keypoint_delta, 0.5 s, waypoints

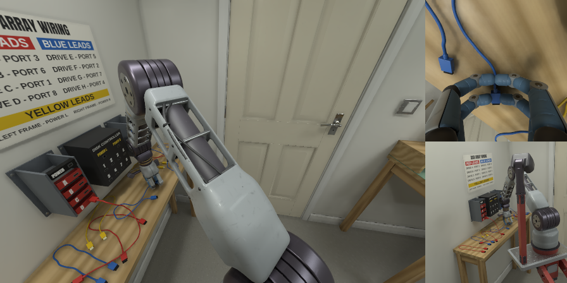R -297 586 554, 5 100 5, -69 0 72, 0, tips 19 -7 130, 18 5 130, -18 13 129, -18 -15 130. Base. Camera 1414, 0 51 86, 100 0 0

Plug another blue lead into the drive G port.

R500478500t499525478i500466464m500465468r500535468 B500500500
